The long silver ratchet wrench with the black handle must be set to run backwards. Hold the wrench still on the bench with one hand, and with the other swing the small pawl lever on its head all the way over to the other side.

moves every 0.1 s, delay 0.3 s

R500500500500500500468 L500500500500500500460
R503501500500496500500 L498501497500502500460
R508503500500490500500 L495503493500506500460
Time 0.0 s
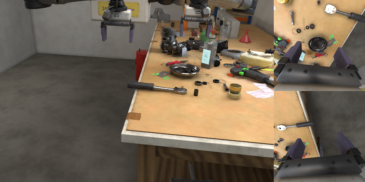C525 R482566491500600500401500512094e402528508 L559563508500600500401500512094e625534554

R515505499500484500500 L491505488500510500500
R519507498500482500500 L489508484500512500460
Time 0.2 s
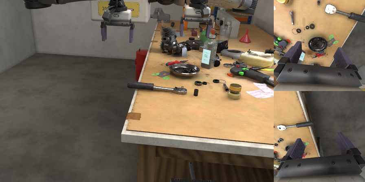C525 R482566491500600500401500510094e403528508 L559563508500600500401500513094e625534554

R521509499500481500500 L487511483500514500460
R521511499500481500500 L487512483500515500468
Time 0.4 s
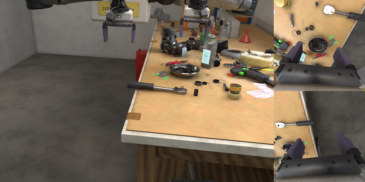C525 R485567491500600500400500499087e406528508 L558564505500600500402500520081e623537551

R520513499500480500500 L488513484500515500500
R519514499500480500500 L489515484500515500500
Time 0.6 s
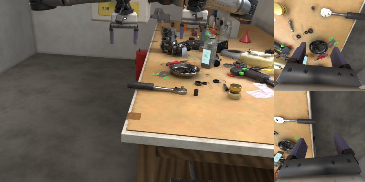C525 R490569491500600500401500485069e410529507 L555567501500600500405500530063e620540546

R518515500500481500500 L489517485499515500500
R517516500500481499500 L489518486499515500500
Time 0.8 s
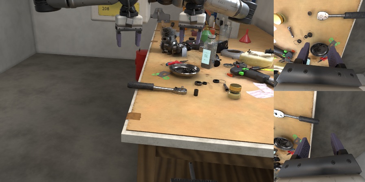C525 R494572491500600500405500470062e415531507 L552569498500600501409500541045e618544542

R516517499499481499500 L491519488500515500500
R514518499499481500500 L491519489500515500500
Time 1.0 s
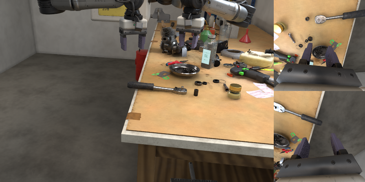C525 R498575491499600500410500456062e418533507 L550573494500600500414500551040e616547539

R513519499500481500500 L492520490500515500500
R512520499500481500500e512507501 L493521490500515500500
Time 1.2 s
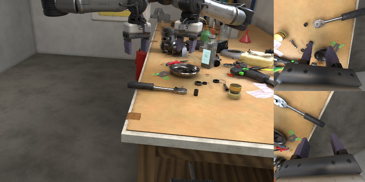C525 R502579491500600500417500444062e422535507 L548577491500600500420500561040e613549537

R511521500500481500500e512507501 L494522491500515500500
R509522500500480500500e511507501 L495523493499515500500
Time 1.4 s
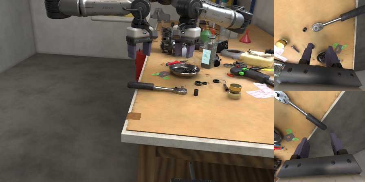C525 R505583491500600500426500432062e425537507 L547581489500600500428500569040e612551536

R507522500500480500500e508511502 L496523495499515500500
R505522500500481500500e507511502 L497523496500515500500
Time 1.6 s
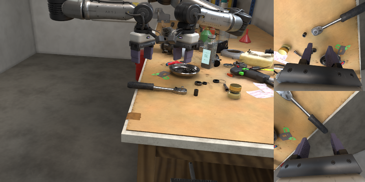C525 R507588491500600500437500422062e427538507 L545586487500600501436500577040e610554535

R505522500500481500500 L498522496500514500500
R503520500500482500500 L498521498500513500500
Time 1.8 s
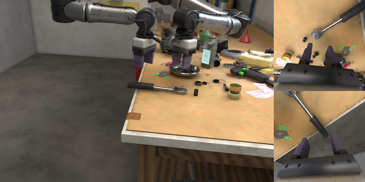C525 R509592491500600500449500414062e429540508 L544591486500600500445500584040e609556534

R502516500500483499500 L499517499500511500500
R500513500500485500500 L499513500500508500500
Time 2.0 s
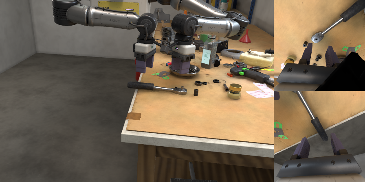C525 R510597491499600500462500407062e431542508 L544596485500600500455500589040e609557534

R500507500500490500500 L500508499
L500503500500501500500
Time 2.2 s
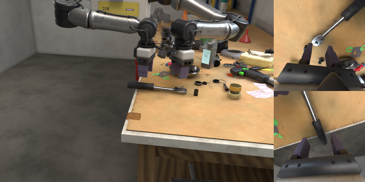C525 R510601491500600500475500403062e431544509 L544600485500600500463500593040e608558535

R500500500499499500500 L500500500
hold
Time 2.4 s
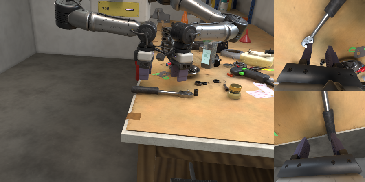C525 R510603491500600500483500401062e431545509 L544602485500600500466500594040e608559535

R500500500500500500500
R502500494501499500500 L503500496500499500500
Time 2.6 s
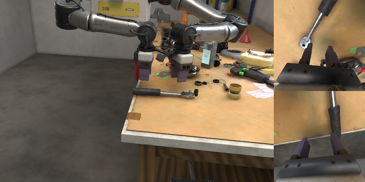C525 R510603491500600500484500401062e431545509 L544602485500600500466500594040e608559535

R505500486500497500500 L506500489500497500500
R509500476500495500500 L510500482500495500500
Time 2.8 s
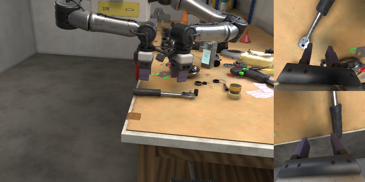C525 R510603491500600500484500401062e431545509 L544602485500600500466500594040e608559535

R511500468500494500500 L512500476499494500500
R511501470500494500500 L512501477499494500500
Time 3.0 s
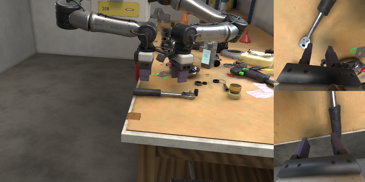C525 R512603487500600500487500401062e433545509 L545602482500600500463500593040e608559534

R508503479499495500500 L509502484500495500500
R504503489 L504503492
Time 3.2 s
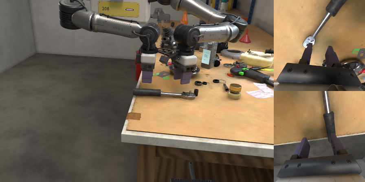C525 R514603482500600500490500400062e438545510 L548602478500600500460500592040e607559534

R500502496500499500500 L501502497
hold
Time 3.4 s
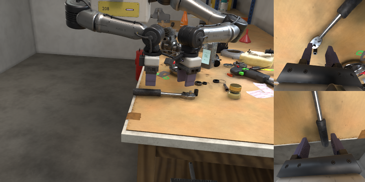C525 R516604477500600500494500400062e443545511 L550603474500600500457500590040e607559533

R500500500
hold
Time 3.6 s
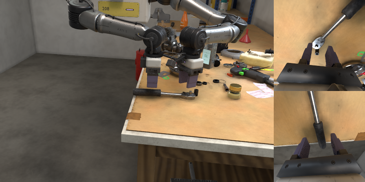C525 R516604476500600500495500400062e444545512 L550603473500600500456500590040e606559533

R500504500 L500501500
R500510499500500500490 L500504500
R500518499 L500508500500499500500
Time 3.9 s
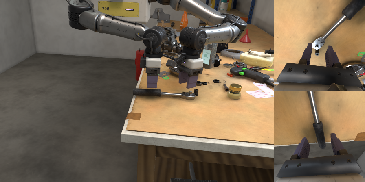C525 R516604476500600500495500400062e444545512 L550603473500600500456500590040e606559533

R500524500500500500460e505510504 L500511500
R500523500500500500460 L500510500
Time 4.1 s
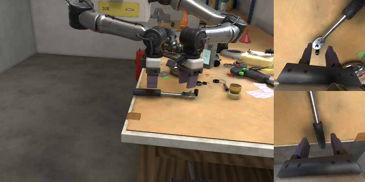C525 R516605475500600500495500400062e444546512 L550604473500600500456500590040e606559533

R500516499499500500460 L500507500
R501509499499500500460 L500504500
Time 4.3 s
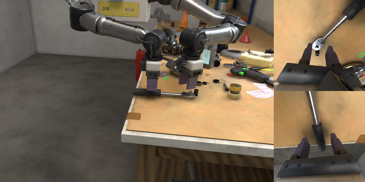C525 R516610475500600500495500400062e446549513 L550606473500600500456500590040e606560533

R500503500500500500460
hold
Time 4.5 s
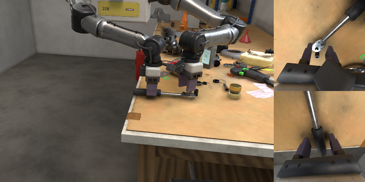C525 R516614475500600500495500400045e446550514 L550608473500600500455500590040e606561533

R500500500
hold
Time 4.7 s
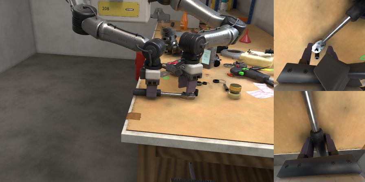C525 R516616475499600500495500400030e447551514 L550608473500600500455500590040e606561533

hold
L500500500
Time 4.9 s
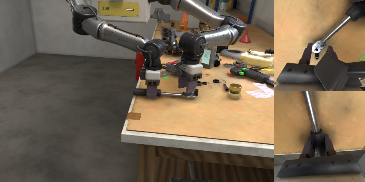C525 R516616475500600500495500400030e447551514 L550608473500600500455500590040e606561533

L500504500
L500508499500501500500
L500509499
L500508499
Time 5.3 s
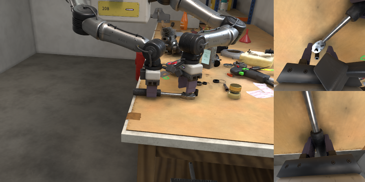C525 R516616475500600500495500400030e447551514 L550609473500600500455500590040e606561533

L499505498
L498502497
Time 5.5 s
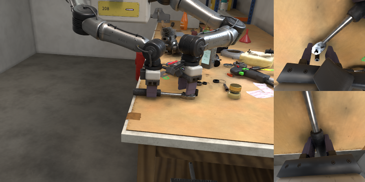C525 R516616475500600500495500400030e447551514 L550611473500600500456500590040e605562533

L498501495
L498500495
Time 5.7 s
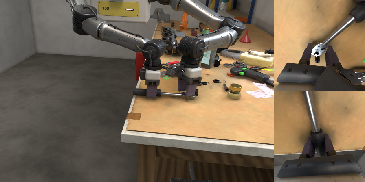C525 R516616475500600500495500400030e447551514 L550612473500600500456500590040e605562533

L498500495
L499500495
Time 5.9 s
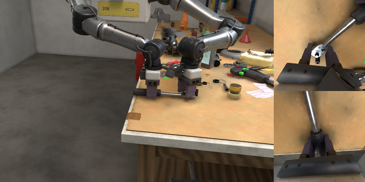C525 R516616475500600500495500400030e447551514 L550613471500600500456500590040e604563532

L500500495
L500499497
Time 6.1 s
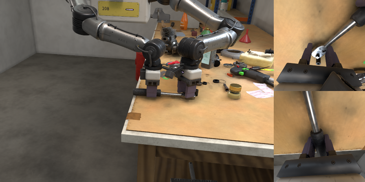C525 R516616475499600500495500400030e447551514 L549613471500600500456500590040e604563532

L500498499
L499497501
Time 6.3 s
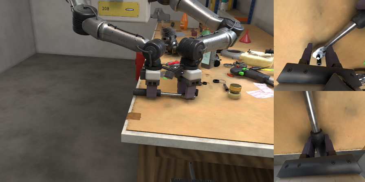C525 R516616475499600500495500400030e447551514 L549612469500600500456500590040e603563531

L499492503
L499488504
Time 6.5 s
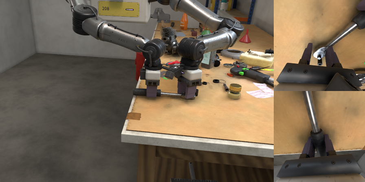C525 R516616475499600500495500400030e447551514 L549612469500600500456500590040e603563531

L499491503
hold
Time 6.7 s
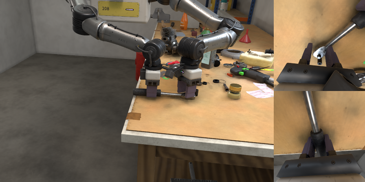C525 R516616475499600500495500400030e447551514 L549611470500600500456500590040e603563531

L500499500
hold
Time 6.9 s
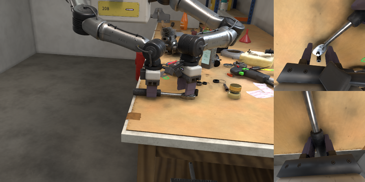C525 R516616475499600500495500400030e447551514 L549608470500600500456500590040e604562531

hold
hold
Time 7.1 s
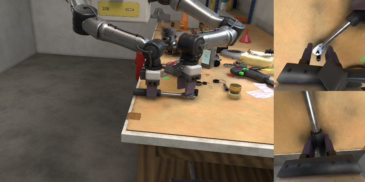C525 R516616475499600500495500400030e447551514 L549608470500600500456500590040e604562531

R500500500500499499533 L500497500500500500540
L500492500500500500540
L500486500500500500540
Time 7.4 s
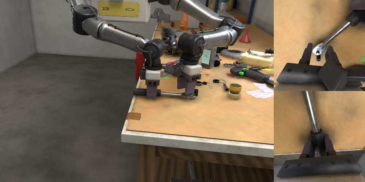C525 R516616475499600500495500400030e447551514 L549608470500600500456500590040e604562531

R500500500500500500500 L500481500500500500540
L500479500500500500540
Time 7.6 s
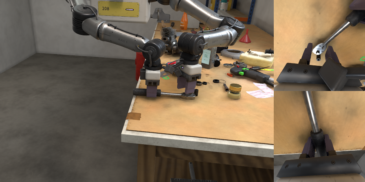C525 R516616475500600500496500400030e447551514 L549607470500600500456500590040e604561531

R500499500500500500540 L500478500500500500540
R500493500500500500540 L500477500500500500532
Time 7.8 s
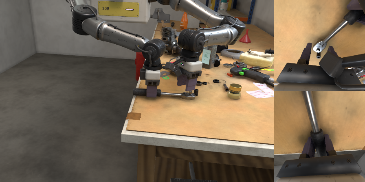C525 R516616475500600500496500400039e447551514 L549603470500600500456500590053e604560530

R500485500500500500537 L500478500
R500471499 L500480499
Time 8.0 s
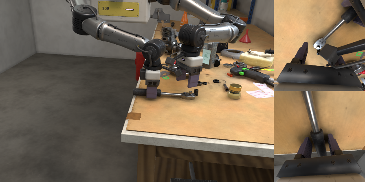C525 R516615475500600500496500400062e447551514 L549597470500600500456500590075e605558530

R500458500 L500481500
R499453499e490472493 L500483500
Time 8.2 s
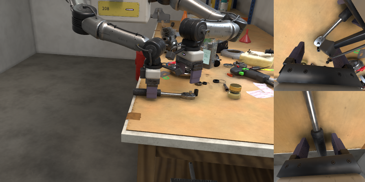C525 R516613475500600500496500400075e446550513 L549593470500600500456500590089e605556529

R499455500e492472494 L500485500
R500464500 L500490500
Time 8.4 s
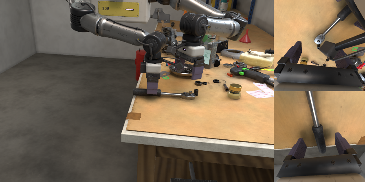C525 R516604475500600500496500400093e444545512 L549589470500600500456500590094e605555529

R501475500 L500494500
R501487500 L500497500
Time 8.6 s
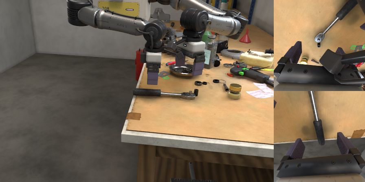C525 R516592475500600500496500400094e443539510 L549585470500600500456500590094e605554528

hold
R500500500
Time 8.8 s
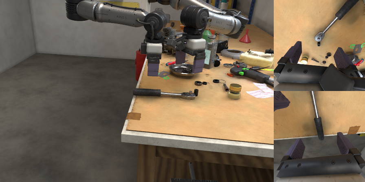C525 R516588475500600500496500400094e442536510 L549584470500600500456500590094e605554528

hold
hold
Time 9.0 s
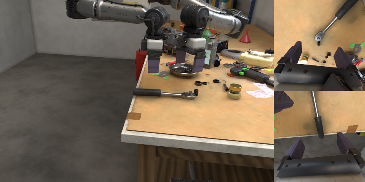C525 R516587475500600500496500400094e443535510 L549584470500600500456500590094e605553528

hold
hold
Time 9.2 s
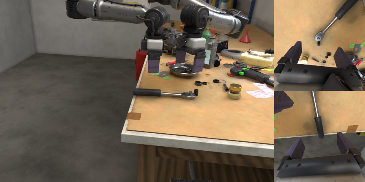C525 R516587475500600500496500400094e443535510 L549584470500600500456500590094e605553528

hold
hold
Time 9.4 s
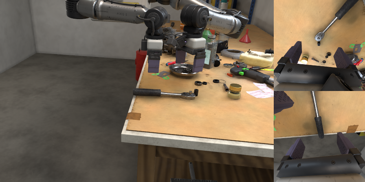C525 R516587475500600500496500400094e443535510 L549584470500600500456500590094e605553528

hold
hold
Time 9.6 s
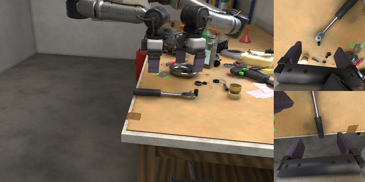C525 R516587475500600500496500400094e443535510 L549584470500600500456500590094e605553528

hold
hold
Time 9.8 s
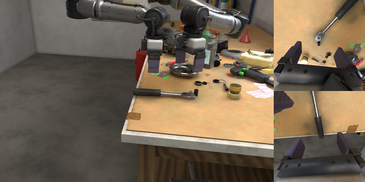C525 R516587475500600500496500400094e443535510 L549584470500600500456500590094e605553528

done
